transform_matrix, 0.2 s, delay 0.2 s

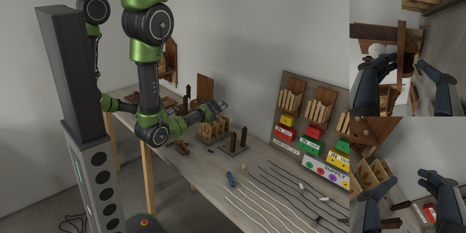R 577 -67 1042, 91 37 -22, 37 -44 81, 43, tips 0 -31 145, 12 29 147, -12 29 146. L 492 198 914, 99 0 -14, -14 0 -99, 40, tips 0 29 146, 12 -28 147, -12 -28 146. Base. Camera -337 -934 1711, 50 71 -50, 81 -59 -3
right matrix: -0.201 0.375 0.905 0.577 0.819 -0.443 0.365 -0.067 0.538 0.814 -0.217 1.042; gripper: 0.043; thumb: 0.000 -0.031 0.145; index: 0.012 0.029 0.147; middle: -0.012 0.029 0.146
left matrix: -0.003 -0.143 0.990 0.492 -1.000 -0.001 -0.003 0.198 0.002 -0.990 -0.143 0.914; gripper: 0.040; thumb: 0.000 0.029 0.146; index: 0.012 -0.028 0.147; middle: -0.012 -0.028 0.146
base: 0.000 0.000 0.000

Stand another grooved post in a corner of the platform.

right matrix: 0.288 0.271 0.919 0.575 0.504 -0.859 0.095 -0.120 0.815 0.435 -0.383 1.012; middle: -0.012 0.030 0.146
left matrix: -0.002 -0.166 0.986 0.489 -1.000 0.001 -0.002 0.199 0.000 -0.986 -0.166 0.906; gripper: 0.025; index: 0.012 -0.010 0.143; middle: -0.012 -0.011 0.142
